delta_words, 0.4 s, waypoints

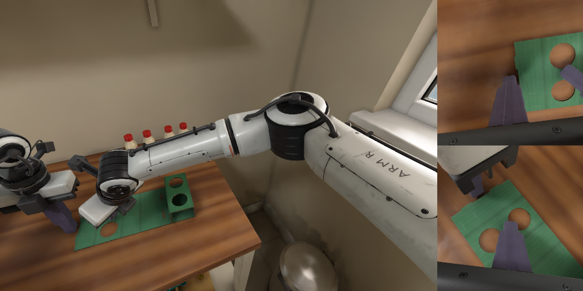R -287 471 301, -45 86 23, 45 -1 89, 0. L -378 476 267, 0 100 0, 95 0 31, 0. Base. Camera 1351, 0 62 78, 100 0 0

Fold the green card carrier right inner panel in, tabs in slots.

R left 2 down 14 tipaway 0 L right 13 down 6 away 5 open 1 B500500500
